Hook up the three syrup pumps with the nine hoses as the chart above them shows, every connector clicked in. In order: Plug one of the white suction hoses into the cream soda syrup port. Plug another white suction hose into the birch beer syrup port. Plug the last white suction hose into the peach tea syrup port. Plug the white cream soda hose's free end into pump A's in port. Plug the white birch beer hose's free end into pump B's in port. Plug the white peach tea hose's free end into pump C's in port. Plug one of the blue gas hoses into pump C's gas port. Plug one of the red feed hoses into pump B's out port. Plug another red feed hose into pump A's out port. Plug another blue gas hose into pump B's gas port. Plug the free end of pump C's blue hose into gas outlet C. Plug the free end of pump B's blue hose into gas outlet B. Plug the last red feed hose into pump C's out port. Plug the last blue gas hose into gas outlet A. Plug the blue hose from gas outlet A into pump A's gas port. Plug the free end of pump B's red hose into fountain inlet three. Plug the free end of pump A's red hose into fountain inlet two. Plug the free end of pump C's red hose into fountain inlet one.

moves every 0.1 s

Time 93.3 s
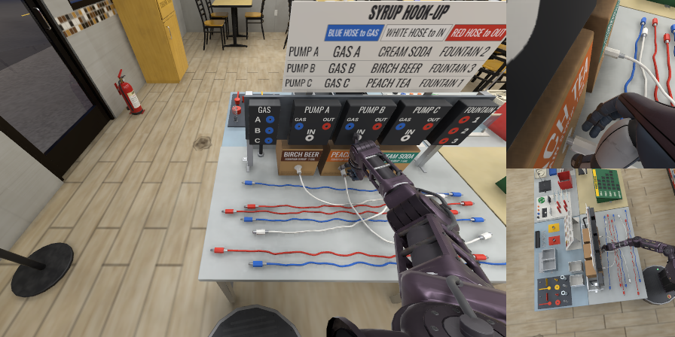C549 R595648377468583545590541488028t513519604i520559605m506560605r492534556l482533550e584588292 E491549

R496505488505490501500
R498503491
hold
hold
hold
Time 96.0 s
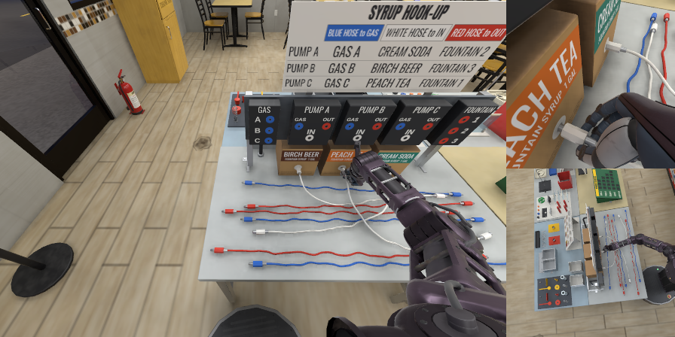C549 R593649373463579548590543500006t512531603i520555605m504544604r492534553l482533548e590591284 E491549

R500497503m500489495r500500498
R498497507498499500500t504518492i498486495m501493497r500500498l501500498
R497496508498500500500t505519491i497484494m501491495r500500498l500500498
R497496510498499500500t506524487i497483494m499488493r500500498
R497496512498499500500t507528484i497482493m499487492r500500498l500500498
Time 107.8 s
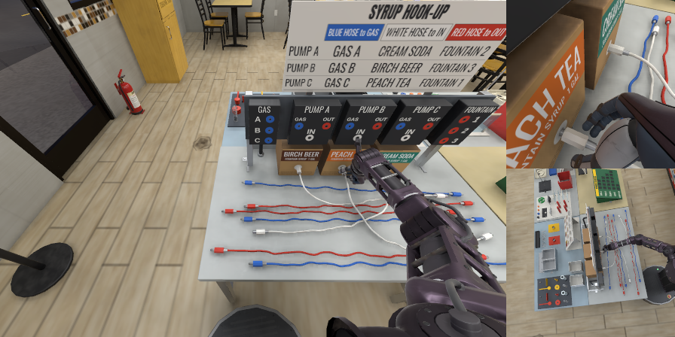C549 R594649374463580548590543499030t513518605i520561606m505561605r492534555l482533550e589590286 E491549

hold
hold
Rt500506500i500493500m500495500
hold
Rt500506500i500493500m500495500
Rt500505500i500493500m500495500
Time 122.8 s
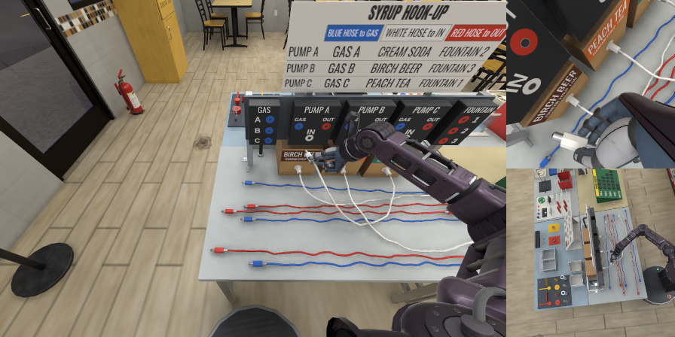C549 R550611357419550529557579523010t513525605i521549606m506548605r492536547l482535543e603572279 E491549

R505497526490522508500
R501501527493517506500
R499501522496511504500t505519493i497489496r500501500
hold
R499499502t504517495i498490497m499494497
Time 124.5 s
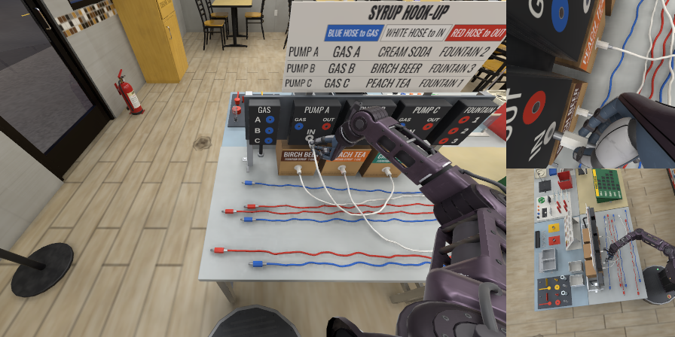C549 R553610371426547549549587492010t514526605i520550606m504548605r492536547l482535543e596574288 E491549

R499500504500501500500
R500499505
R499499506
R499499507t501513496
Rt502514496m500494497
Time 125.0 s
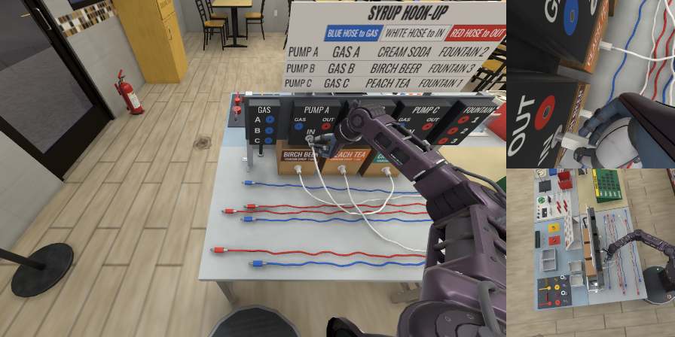C549 R553610374427547549549586491010t513526604i520549606m504548605r492536547l482535543e594575291 E491549

R499499504t503516495i498489496
Rt504517494i498488495m500492496
Rt504518494i498487495
Ri498488495
R497499503501502500500t505526489i497484493m500489494
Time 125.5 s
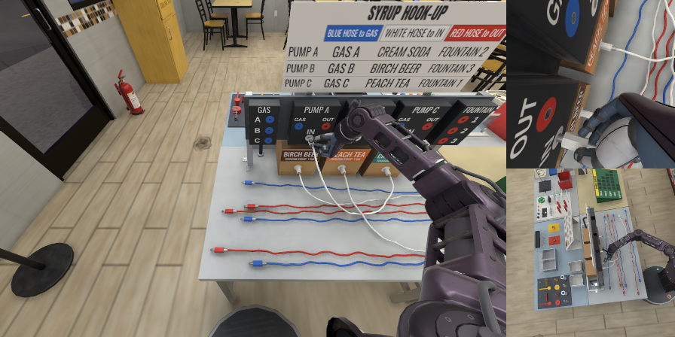C549 R553610375427547549549586491010t513526605i521549606m504548605r492536547l482535543e594575291 E491549

R496499504501504500500t505531485i496482491m500486492
R496499504500505500500t505532484i495481491
R497498506t506532485m500485492
R497498508t506531485
R498498510500501500500
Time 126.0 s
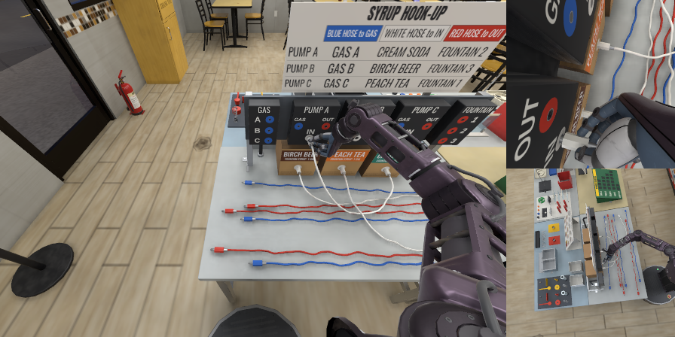C548 R553610376429548552549586488008t513527604i522548606m505548605r492536547l482535543e593575293 E491549

R497498512
R497498513t504531485i494482492m499485492
R497498513e497493506
R498498511501501500500
R498498512
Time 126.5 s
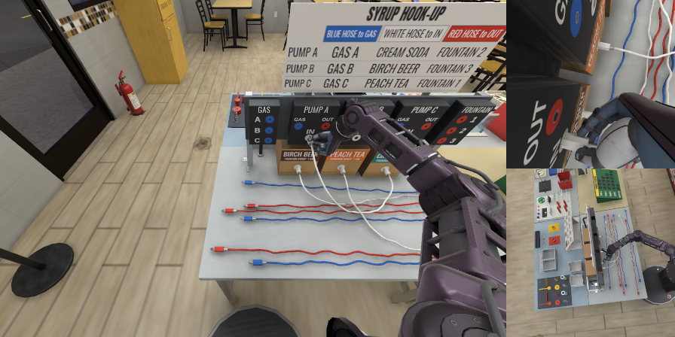C548 R553610378430549552549586486009t512527604i522548606m507549605r492536547l482535543e592573295 E491549

R497497512501501501500
R497498510
R497498505503500500500
R497499501
R497499499
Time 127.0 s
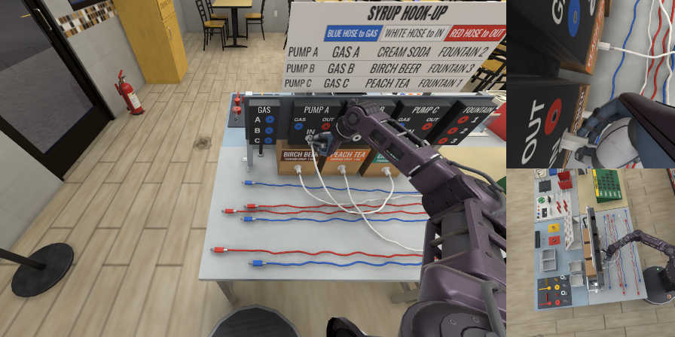C549 R553610377430549553549586486009t512527604i522548606m507549605r492536547l482535543e593573293 E491549

R497499499
hold
hold
R497499500501499501500t502525490i495487495m497488494
Rt501509498i498495499m499496499
R498499500t500499500i500501500m500501500
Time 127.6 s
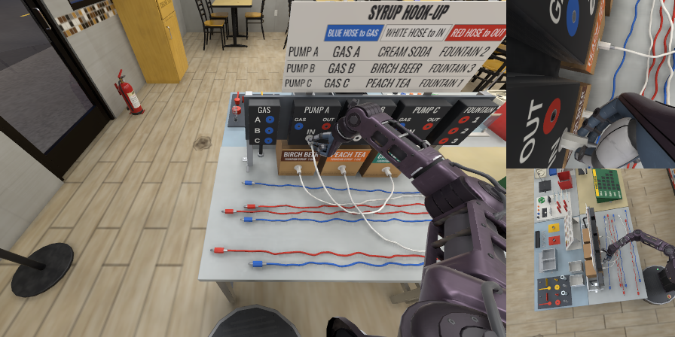C549 R553610376430548553549586487010t513526605i521549606m507549605r492536547l482535543e593573292 E491549

Rt500497500i501502500m501503500
Rt500495499i501504499m501505499
R498499500t500485499i500517498m501517499r500498502l500500502
Rt500487500i499521498m501521499r500499502l500499503
Rt500492500i498514499m498514500r500498505l501498505
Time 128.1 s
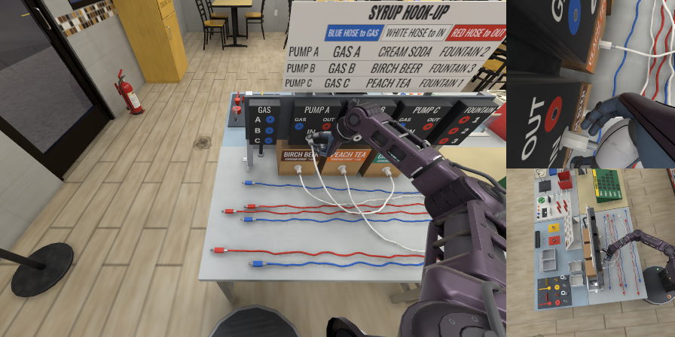C549 R553610376429547553549587488038t513514604i523564605m508565605r492535549l482534544e594573292 E491549

Ri498504500m497503500r500500504l500499503
Ri498498501m498498501r500500502l500500503
Rr500500502l500500501
Rl500500501
R501498498r500500502l500500501
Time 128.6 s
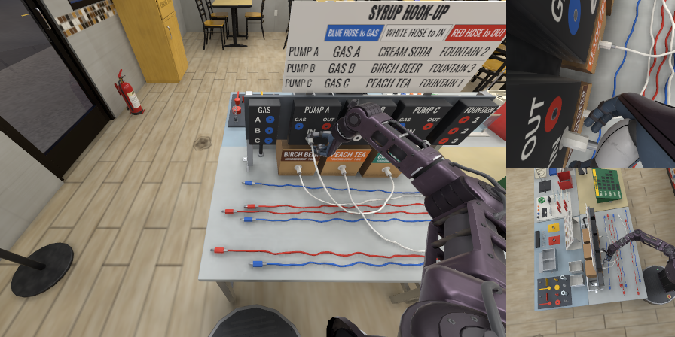C549 R553610376429547553549587488044t513511604i520568606m506568605r492534553l482533548e594573292 E491549

R510492494r500500502
R520486488500497500500
R525484479501489501500l501500501
R524489472501480501500
R522503471502475495500
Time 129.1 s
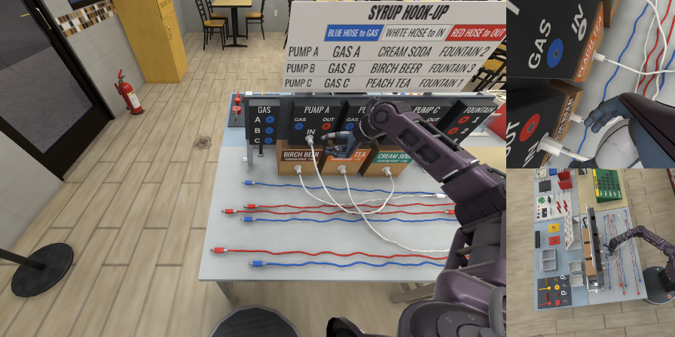C549 R561605368423546543549587495044t513511604i520567606m506568605r492534555l482533550e600570285 E491549

R520517474504474488500
R517525478506477482500
R515526481506480478500
R513525483505482475500
R511523485505484475500
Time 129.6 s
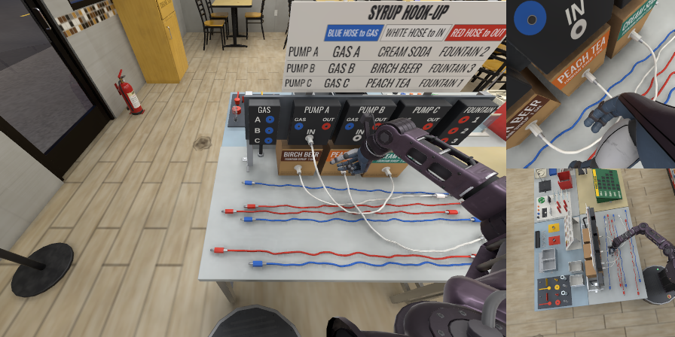C549 R571618356431571516572564527043t513511604i520567606m506568605r492534555l482533550e605568278 E491549

R509521486505486474500
R508518487504488475500
R505511492502492483500
R501504497501497493500
hold
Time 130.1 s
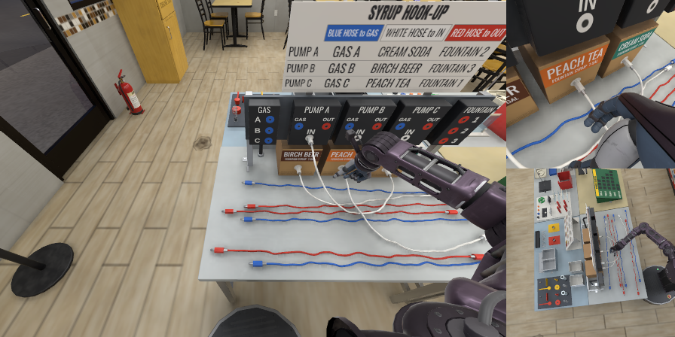C549 R575625352452587511582540541043t513511604i520567606m506568605r492534555l482533550e606569276 E491549

hold
hold
B500498500
B499492500
B498484500
B496476500
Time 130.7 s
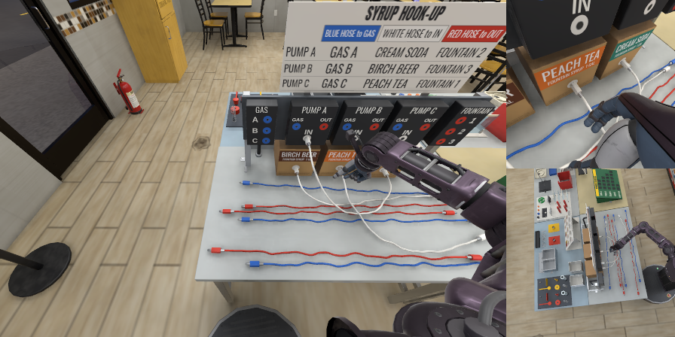C549 R576624352452587511582540541043t513511604i520567606m506568605r492534555l482533550e606569276 E491549

B495468499
B494460499
B493453499
B492448500
B492444499
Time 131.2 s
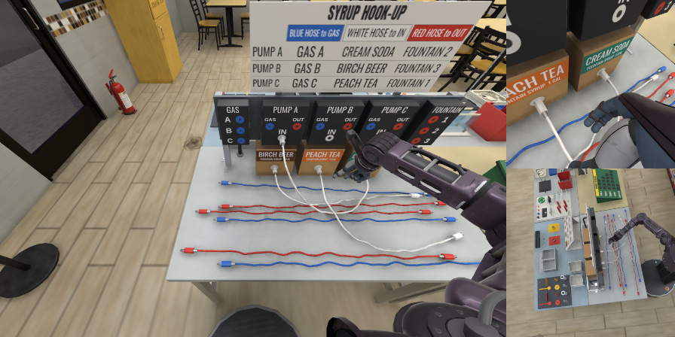C549 R575625352452587511582540541043t513511604i520567606m506568605r492534555l482533550e604569276 E491549

B491441499
B491439499
B491438500
B491439499
B491441499
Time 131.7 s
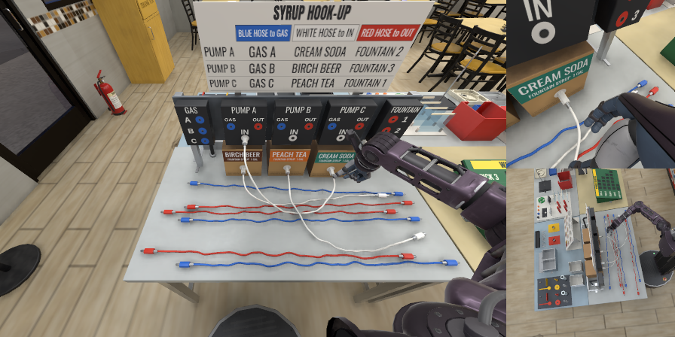C549 R575625352452587511582540541043t513511604i520567606m506568605r492534555l482533550e603569276 E491549

B491444499
B492448500
B493454500
B494460499
B495467499
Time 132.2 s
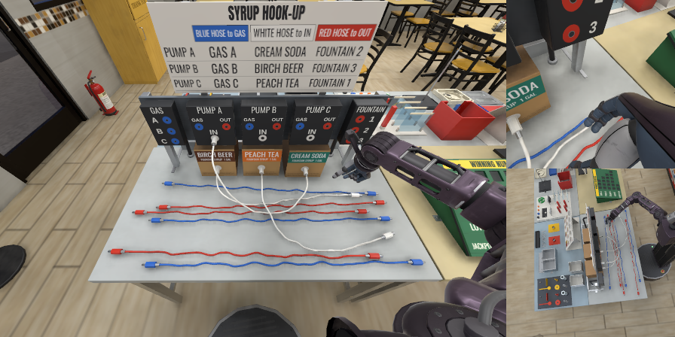C549 R575625352452587511582540541043t513511604i520567606m506568605r492534555l482533550e606569276 E491549

B497475500
B498484500
B499493500
hold
hold
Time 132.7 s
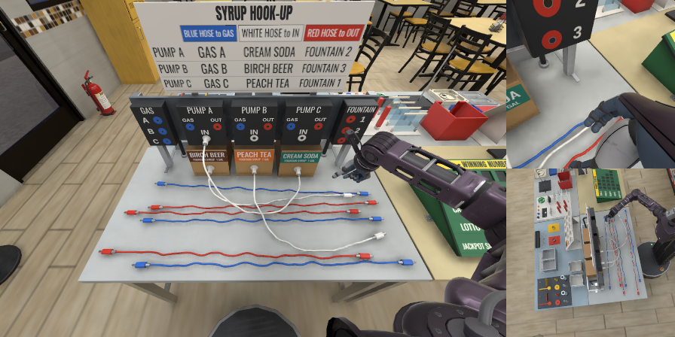C549 R575624352452587511582540541043t513511604i520567606m506568605r492534555l482533550e606569276 E491549

hold
hold
hold
hold
hold
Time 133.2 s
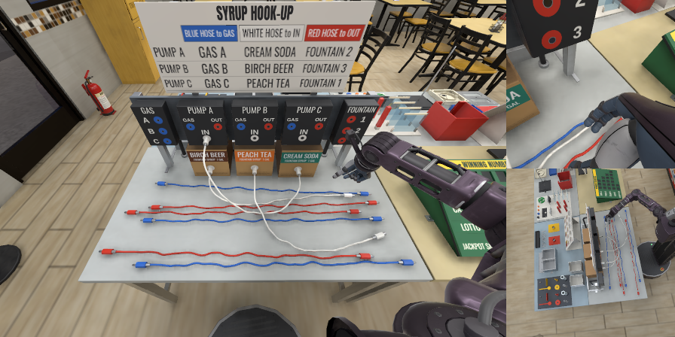C549 R575625352452587511582540541043t513511604i520567606m506568605r492534555l482533550e606569276 E491549

R502505500500491491500
R506510501501482483500
R508514502501477479500
R508515503502477479500
R508515503502477479500
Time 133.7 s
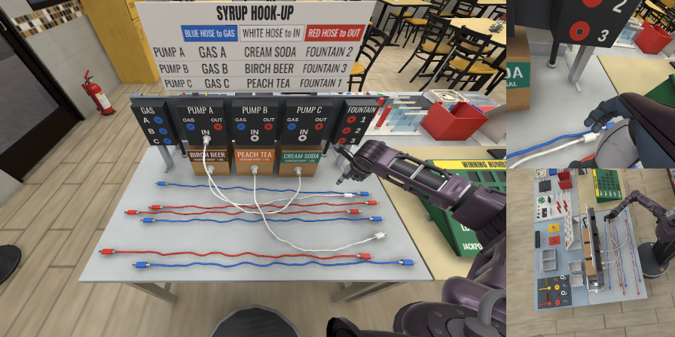C549 R579630352474596502575519564043t513511604i520567606m506568605r492534555l482533550e605571277 E491549

R508515502502477478500
R508515502502477478500
R507516502502477479500
R506517501502477479500
R506517501502477479500
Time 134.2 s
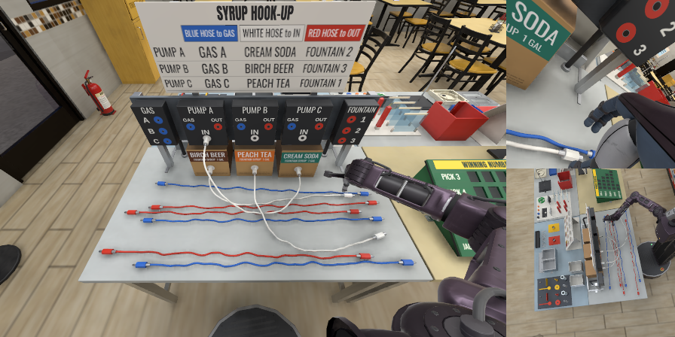C549 R585638354511599502545493589043t513511604i520567606m506568605r492534555l482533550e604574277 E491549

R504518501502477479500
R503520500501478480500
R502523499501482483500
R502523499501487488500
R500516500501492493500
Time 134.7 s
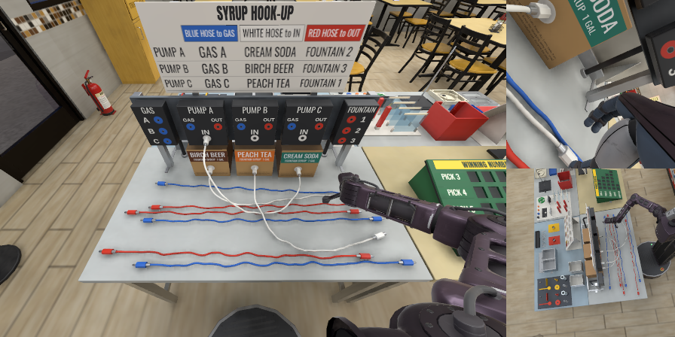C549 R588650354540591513507483598043t513511604i520567606m506568605r492534555l482533550e602579277 E491549

hold
hold
hold
R504505498t500511501i500489500m499489500
R508512498500500501500t500508499i500496499m499496499e500500500
R509516499t500503500i500496500m500496500
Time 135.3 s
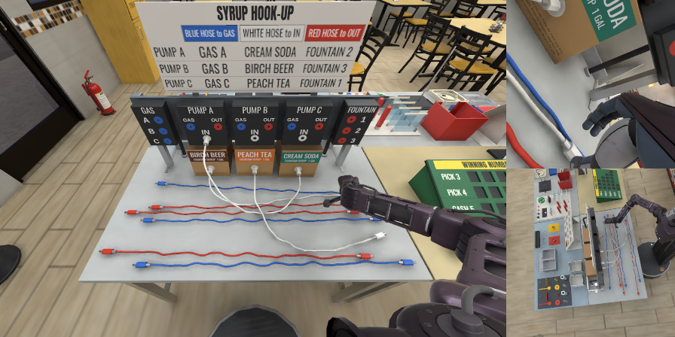C549 R589653354540591513505483598030t513518605i520561605m505561605r492534555l482533550e602580277 E491549

R507514501t500504500i500496500m500495500
R505512501500499500500t500502500m500496500
R503509500t500504500m500496500
R501505497t501510498i499494499m500495499r500500499l500500499
R500502494t500501500i500499500m500499500r500499500l500499500
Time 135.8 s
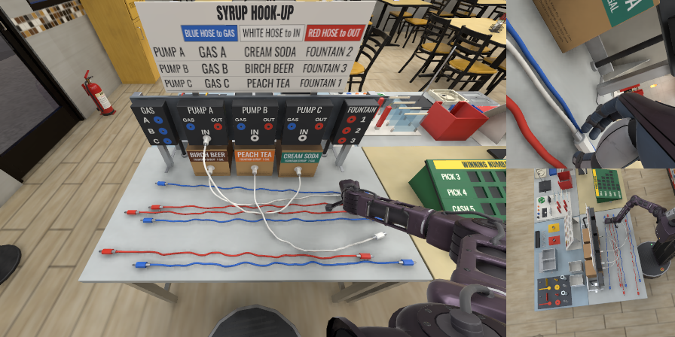C549 R592659355540591514504483598023t513522604i520557605m505557605r492534555l482533550e600582277 E491549

R499500495i500501500
R499502498
R499503500
R499504500
R499503499
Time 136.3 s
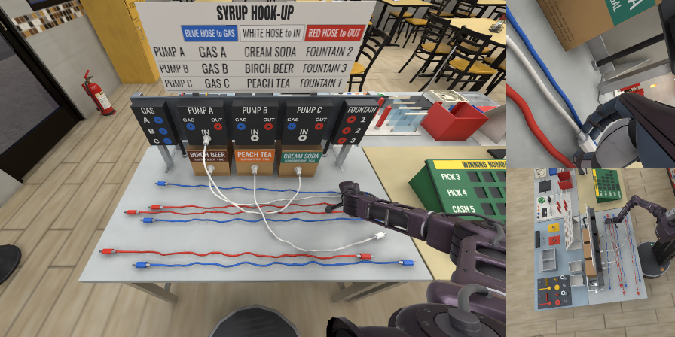C549 R592660353540591514504483598022t513522604i520557605m505557605r492533555l482532550e600583277 E491549

hold
hold
hold
Rm500499500
Rt500504501i500495500
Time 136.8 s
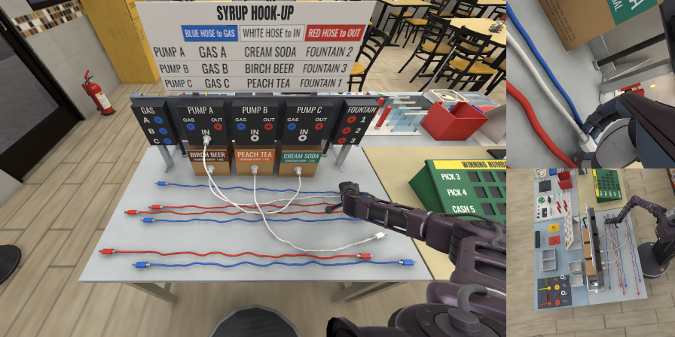C549 R592660353540591514504483598022t512523604i520557605m505557605r492533555l482532550e600583277 E491549

Rm501500500
Rt500504500i500495500m500501500
Rt501506500i500495500
Rt501506500i500495500
Rt501501500i500499500m500499500
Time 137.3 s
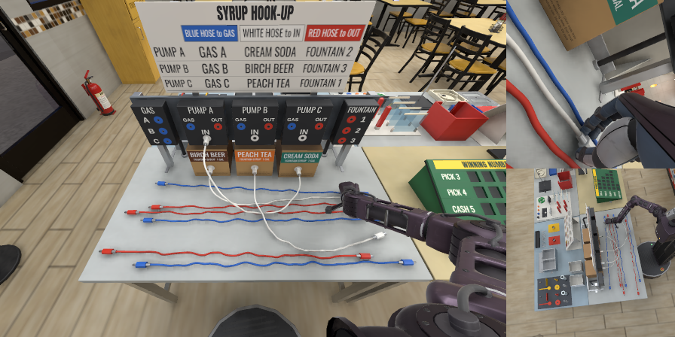C549 R592660353540591514505483598014t512528605i520551606m505558605r492533555l482532550e600583277 E491549

R500500500t502507497i499496498m500496499r500501499l500501499
Rt502514495i499492497m500493498r500500498l500500498
Rt502512495i499493497r500500497l501500498
Ri499492497l501500498
Rt502511496r500500498l501500498
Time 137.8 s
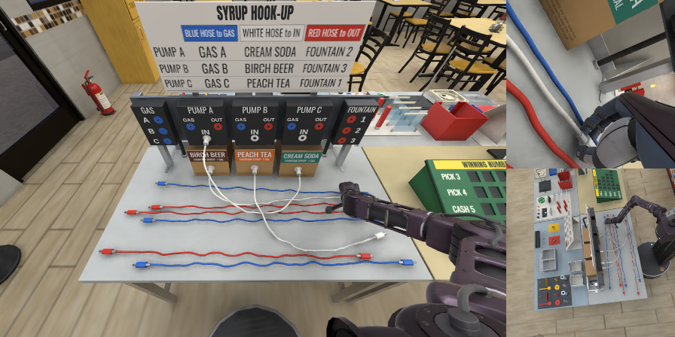C549 R592660353540591514505483598011t512529604i520551605m505555605r492534553l482533548e600583277 E491549

Rr500500498l500500498
Ri498493498r500500498l500500498
hold
Rr500500498l500501498
hold
R499496499
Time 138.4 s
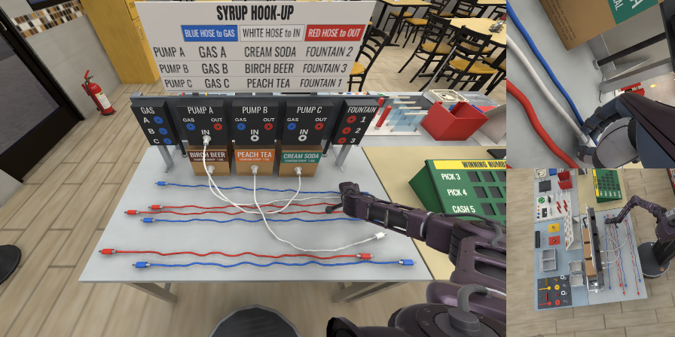C549 R592660353540591514504483598011t512529604i520551605m505555605r492533549l482534544e600583277 E491549

R499489499r500501498l500501499
R499481500
R499476500
R500479500
R499488499r499501499l500501499
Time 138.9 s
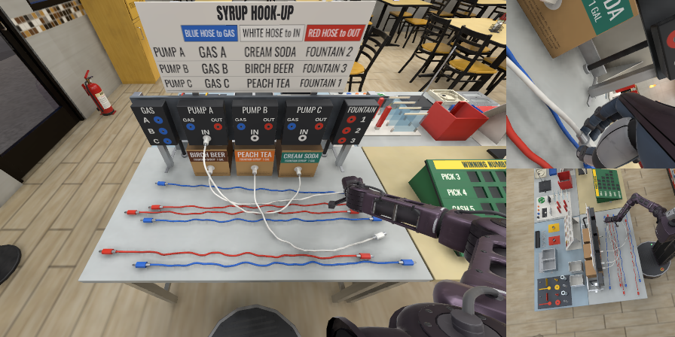C549 R592652353540591514505483598011t512529604i520551605m505555605r492534548l482535543e603579275 E491549

hold
hold
hold
R497487500498499500500
R493474501496496500500
R479469502490489500500t503512496i499492497m500495498r500501500
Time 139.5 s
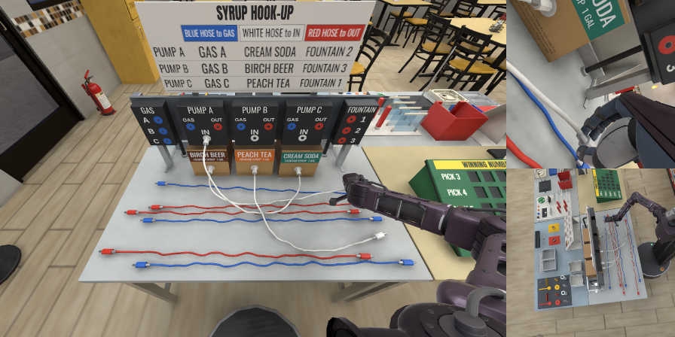C549 R591646353539591512502485599011t512529604i520551605m505555605r491535547l482535542e605575275 E491549

R465474502483482500500t502511497
R454476503480478502500t502512496
R450477503481477504500t502514495i498491497m499495498
R446477503484476507500t503516494m499494498e490490520
R445476503486476509500t503517494i498490497e488490521
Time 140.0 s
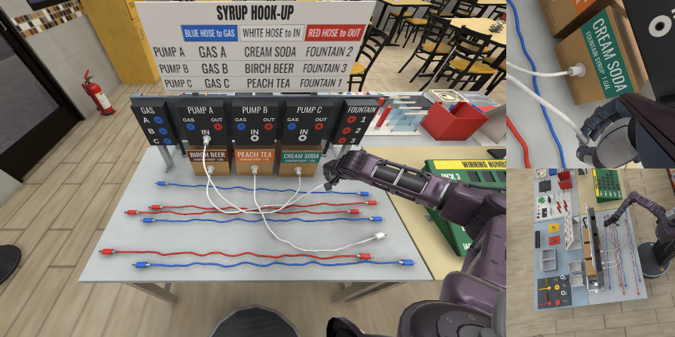C549 R569635354533594498467513593010t512529604i520550605m505554604r491536547l482535542e602570282 E491549

R442475502489475511500i498490496
R442475502492475513500
R441475502496475515500
R442475502500476515500
R444476500505476515500
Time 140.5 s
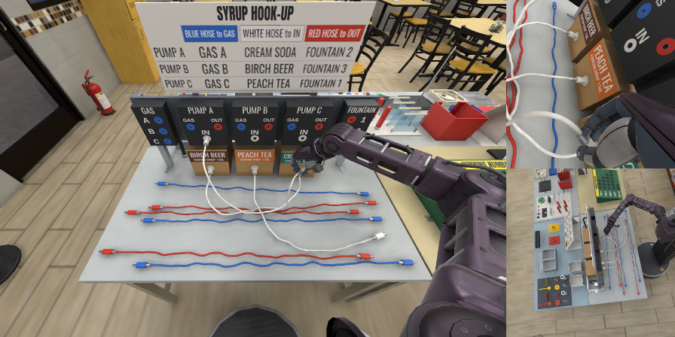C549 R539622356513599498428511568010t512529604i520550605m505554604r491536547l482535542e595568292 E491549

R445476500508476515500
R447478500512476515500
R451480501514478513500
R456482502516479512500e488507508
R460484504518479510500e487508508
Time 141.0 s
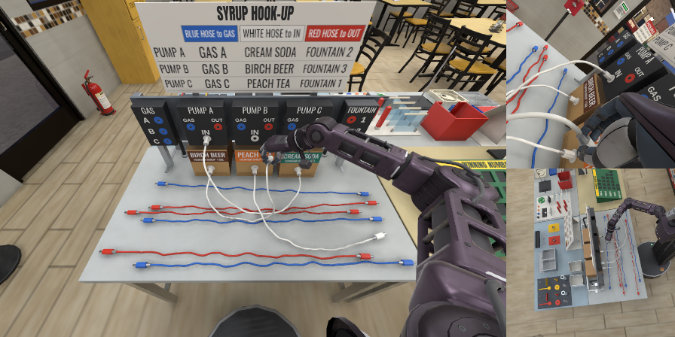C549 R513612357487597518407481533010t511529604i520550605m505554604r491536547l482535542e588572297 E491549

R468490510521479509500
R478495517521481507500
R490499525516486505500
R496501526511491503500
R499501517506496502500
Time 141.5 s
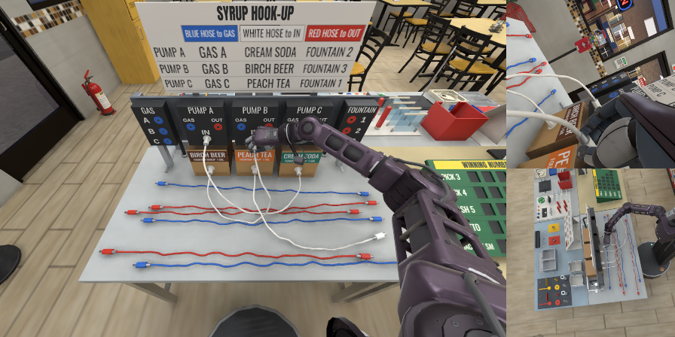C549 R503609366469587538406466499010t511529604i520550605m505554604r491536547l482535542e579579301 E491549

R499500506
R500500499501500500500
Rt503511497i499492498m500496499
hold
hold
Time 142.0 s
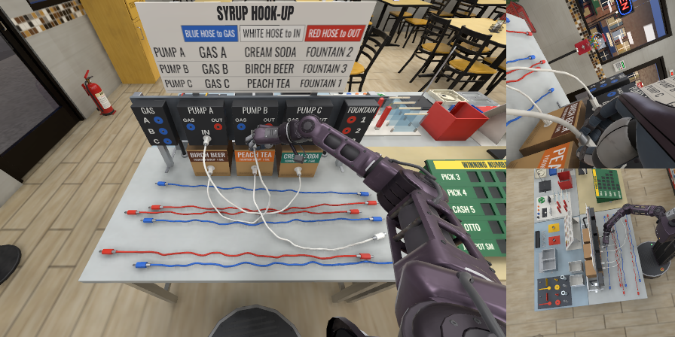C549 R503609369467585541406465496010t511529604i520550606m505555605r491536547l482535542e578580301 E491549

R499499499
hold
R500499501496505499500
R501499504492512500500
R501498505493511500500
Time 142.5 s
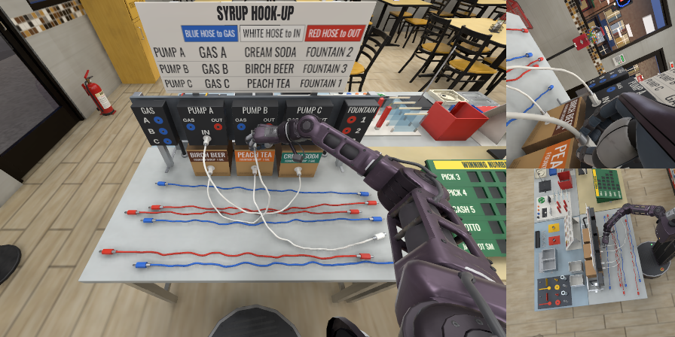C549 R504609370470587538406466505011t511529604i520549606m505554605r491536547l482535542e578578302 E491549

R500498505
R499499504
R499499505
R499499506
R499499507
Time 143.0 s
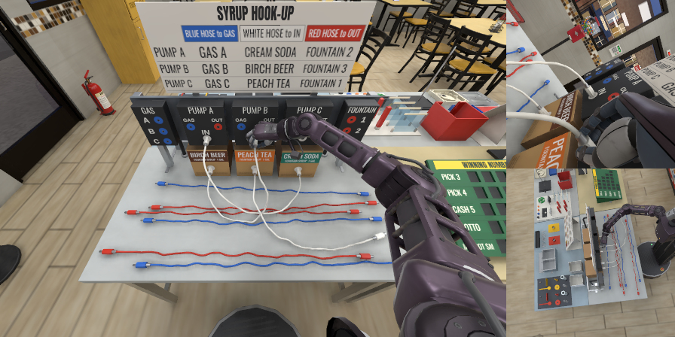C549 R504609373471588537406466509011t512529604i520549606m505554605r491536547l482535542e577578303 E491549

R500499506t503514495i498491496
R500500505500501500500t502516494i497490496m500495498
Rt502517494m500494498
Ri497489496
hold
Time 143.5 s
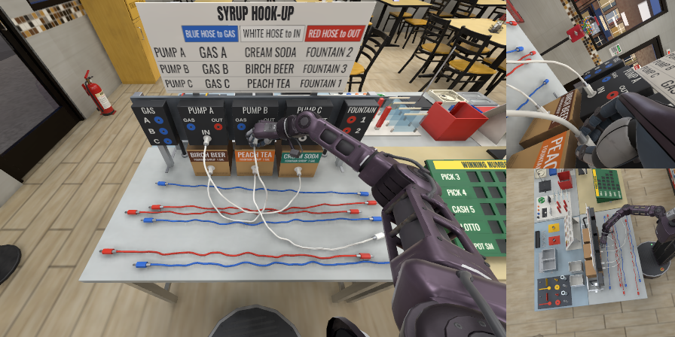C549 R504609375471588537407466510010t512529604i520550606m505554605r491536547l482535542e576578304 E491549

hold
hold
R501500503502498500500t503520492i498487494m500493497
R502500504503496500500t504528486i497483492m500488495
R502500506503496500500t504529486i497482492
R502500508t504530485i496482492m499488495
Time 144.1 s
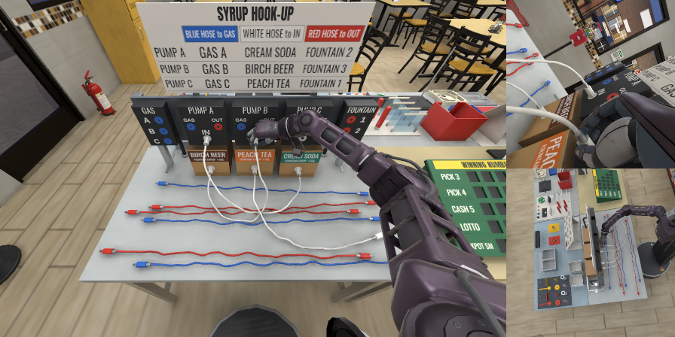C549 R505609376470587538406465504009t514530604i524549605m507554604r491536547l482535542e575578305 E491549

R501500509501498500500
R501500510501498500500
R502501512502499500500
R502501514502499500500t503529484i497483493m499487494
R503502515
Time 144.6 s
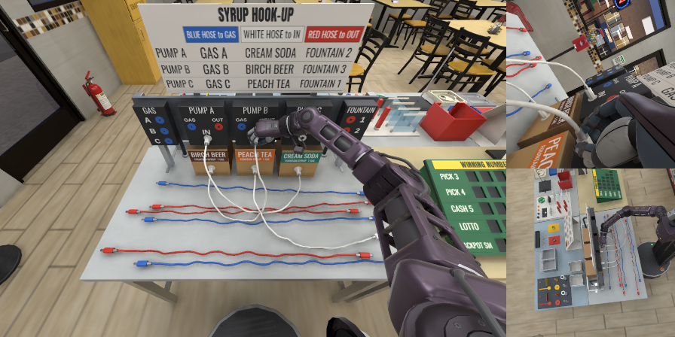C548 R505609378468587537406465500009t515531604i522551606m505554605r491536547l482535542e572579307 E491549

R503502514501500499500
R501502511501499499500
R501502509501499500500
R500502505500502500500
R499501500499505500500
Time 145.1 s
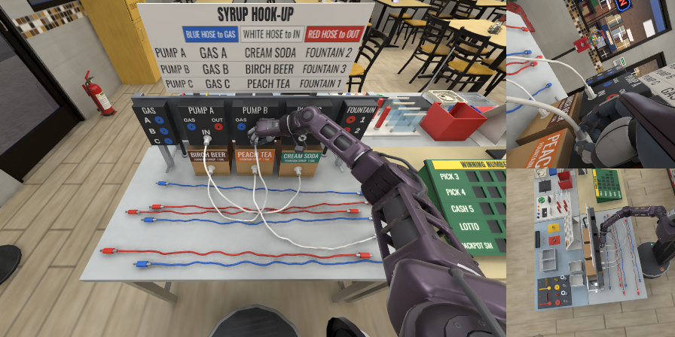C548 R505609378467586538406465497008t516532603i524552606m505555605r491536547l482535542e571579307 E491549

R498501498498505500500
R498501497e507496498
R498500497
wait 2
Rt502522490i495487495m500489495
Rt501508498i498496499m500496499
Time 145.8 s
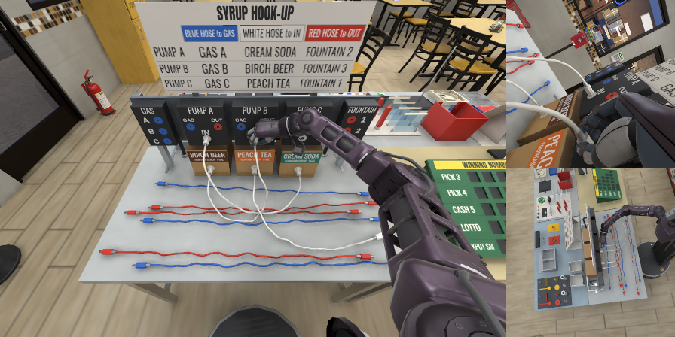C549 R505609376469587538406465502008t514532603i523551606m505555605r491536547l482535542e574578304 E491549

Rt500499500i500501500m500501500
Rt500497500i501503500m500504500
Rt500496499i501505499m500505500
Rt500482500i499517499m500517500r500499504l500499503
R499500499t499482500i498514499m500512500r500499503
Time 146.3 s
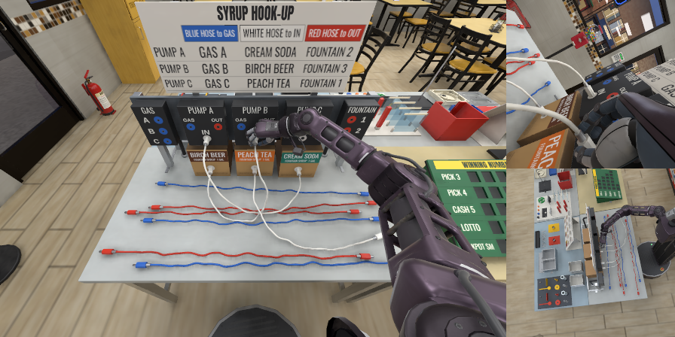C549 R505609376469587538406465502024t514524604i524559606m505563605r491536548l482535543e574578305 E491549

Rt499487501i497509500m500504500r500498506l501498505
Ri497501500r500500503l500499502
Rr500500503l501498503
Rr500500502
Rr500499502
R500497498l500500501
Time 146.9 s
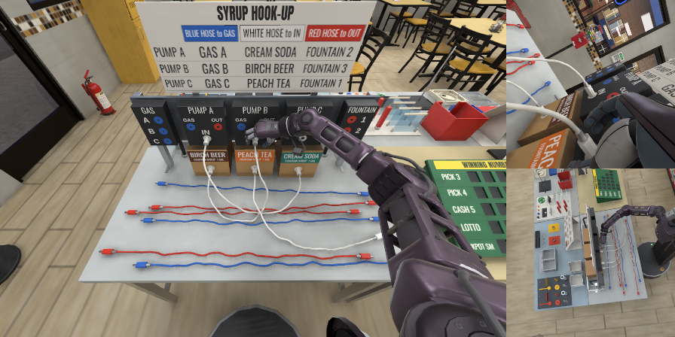C549 R505609376469587538406465502043t513511605i520567605m505567605r492534554l482532548e574578305 E491549

R503486493501501500500r500500501
R508476487503502500500
R513472479511506501500l500501501
R517476472519510502500
R523488468523512504500
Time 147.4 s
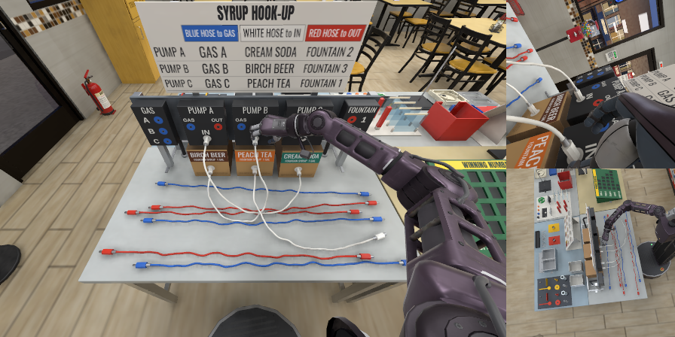C549 R510599369472580552407464505043t513511605i520567605m505567605r492534555l482533550e588574297 E491549

R527501469523511506500
R528509472520510506500e531520453
R528512474516510506500e521533450
R529513477514510506500e513538448
R532515477513510506500e508538444
